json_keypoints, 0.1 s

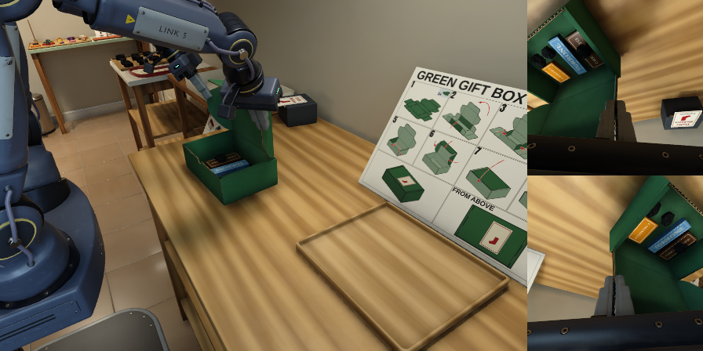R 565 -140 189, 39 32 -86, -65 76 -1, 2. L 546 142 190, 43 -27 -86, 54 84 1, 2. Base. Camera 233 -760 478, 40 76 -52, 87 -50 -6
{"right": {"points": [518.2, -178.7, 292.8, 571.7, -148.5, 189.1, 557.6, -131.8, 189.0]}, "left": {"points": [494.8, 174.8, 293.0, 552.2, 151.5, 189.6, 540.4, 133.2, 189.5]}, "base": [0.0, 0.0, 0.000]}

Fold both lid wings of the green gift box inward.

{"right": {"points": [502.8, -156.2, 293.1, 561.2, -137.8, 189.4, 551.9, -119.6, 189.4]}, "left": {"points": [483.2, 149.3, 292.9, 543.1, 139.1, 189.0, 536.5, 120.3, 188.9]}, "base": [0.0, 0.1, 0.000]}
